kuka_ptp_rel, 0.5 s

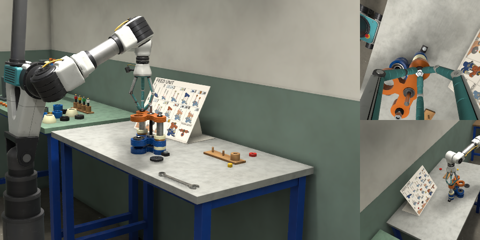R joints 125 9 -112 88 121 -76 74, 603 60 185, -1 0 -100, 100 -7 -1, 12, tips 0 -13 198, 11 5 199, -10 6 198. Torso joints 281. Base. Camera -711 -2015 644, 58 79 -21, 81 -59 1

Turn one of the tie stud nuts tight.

PTP_REL {A1 6.49, A2 -4.65, A3 -9.67, A4 -1.78, A5 11.06, A6 6.44, A7 56.32}
GRIP(0.0)
SET_index({index_x -0.4, index_y 1.4, index_z -0.3})
SET_middle({middle_x -1.1, middle_y 1.0, middle_z 0.0})
SET_torso({t1 0.8})
